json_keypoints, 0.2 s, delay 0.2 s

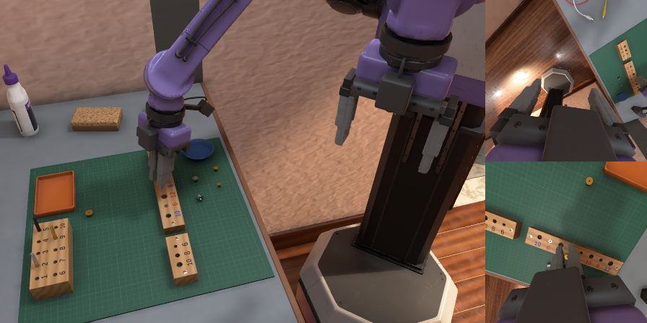R 524 -433 65, 20 -6 -98, -23 -97 1, 11. L 547 -44 318, 0 0 -100, 0 -100 0, 94. Camera 1012 8 675, -66 -35 -67, -48 88 1
{"right": {"points": [500.1, -425.8, 182.2, 528.0, -417.6, 64.8, 520.8, -447.7, 65.1]}, "left": {"points": [546.6, -44.2, 438.1, 546.8, -101.1, 318.0, 546.6, 12.9, 318.1]}}

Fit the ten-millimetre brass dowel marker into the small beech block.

{"right": {"points": [583.8, -349.7, 186.4, 610.3, -341.5, 68.8, 604.6, -369.2, 69.0]}, "left": {"points": [547.0, -44.2, 437.8, 547.1, -101.2, 317.8, 546.9, 12.8, 317.8]}}
